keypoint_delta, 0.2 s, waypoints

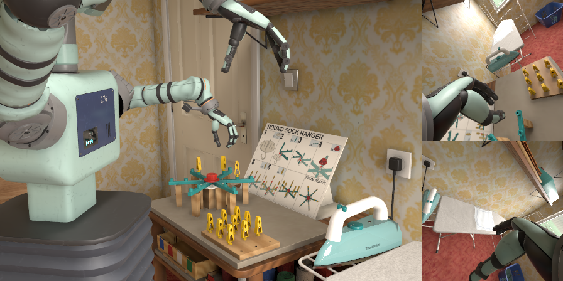R 73 30 760, 0 100 0, 98 0 -20, 81, tips 13 -10 103, 18 89 104, 3 90 105. L 32 297 1378, 0 100 0, -90 0 43, 22, tips 13 -22 105, 18 -57 105, 3 -56 105. Base. Camera 567, -1 20 98, 100 3 0

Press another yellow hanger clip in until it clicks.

R500500500 L523504453507501500495500497t500500500i499500500m500500500 B500500500
